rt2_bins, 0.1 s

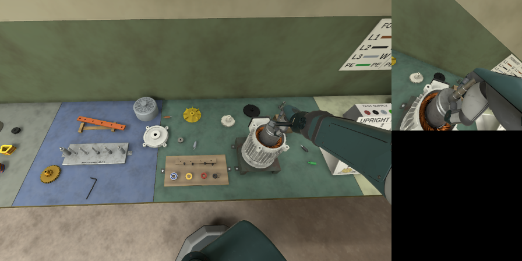R 424 377 1063, -2 13 -99, 81 58 6, 18, tips 17 24 107, 17 70 108, 6 43 73. Base. Head 58 58. Camera -24 231 1609, 28 45 -85, 85 -53 0

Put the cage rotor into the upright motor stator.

0 128 128 128 128 128 128 209 128 128 128 128 128 128 128 128 129 128 128 128 128 128
